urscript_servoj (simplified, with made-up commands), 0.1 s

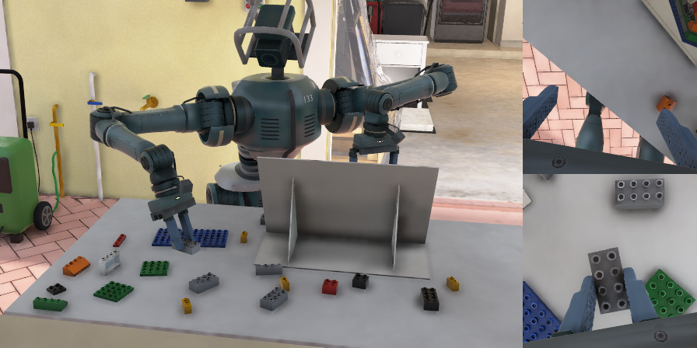R joints 114 82 -116 101 -81 66 -19, 462 -415 65, 30 21 -93, 58 -81 1, 31. L joints 117 41 -104 115 -70 85 -109, 388 138 140, -1 -1 -100, 0 -100 1, 110. Torso joints 224. Base. Camera 1867 -756 737, -88 34 -33, 36 93 1
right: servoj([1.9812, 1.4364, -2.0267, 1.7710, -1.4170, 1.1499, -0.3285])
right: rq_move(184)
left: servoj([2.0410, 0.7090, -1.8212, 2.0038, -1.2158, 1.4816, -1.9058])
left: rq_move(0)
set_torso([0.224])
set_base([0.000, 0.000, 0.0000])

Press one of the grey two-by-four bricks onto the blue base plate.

right: servoj([1.9794, 1.5072, -2.0037, 1.9054, -1.4061, 1.1915, -0.4166])
right: rq_move(254)
